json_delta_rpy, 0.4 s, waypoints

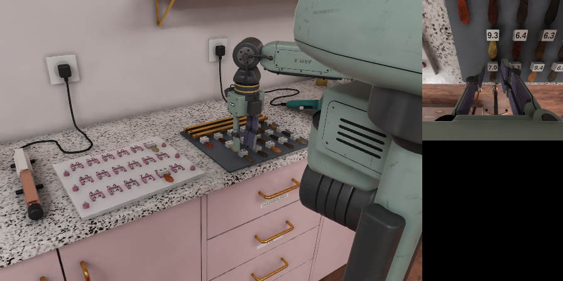R 629 -143 48, 0 0 -100, -6 -100 0, 32. Base. Camera 0 416 476, 73 -52 -45, -58 -82 1

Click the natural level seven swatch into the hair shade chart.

{"arm": {"position": {"x": 0.2, "y": 0.1, "z": -15.1}, "rotation": {"roll": -0.1, "pitch": 0.4, "yaw": 0.0}}, "base": {"forward": -0.1, "left": -0.1, "turn_left": 0.0}}
